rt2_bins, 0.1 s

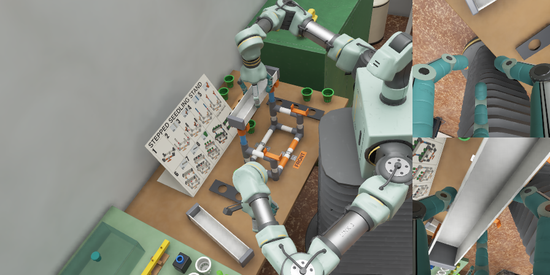R 429 -202 319, 0 0 -100, -90 43 0, 76, tips 0 -43 149, 40 25 149, -40 25 149. L 413 239 200, -2 0 -100, 80 -60 -2, 40, tips 0 28 146, 24 -14 147, -24 -14 147. Base. Camera 287 826 1329, 23 -62 -75, -97 -12 -20

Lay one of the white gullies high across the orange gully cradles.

0 128 128 124 128 128 128 146 128 128 128 128 128 128 128 128 128 128 128 128 128 128 128 184 128 128 128 128 128 128 128 128 128 128 128 128
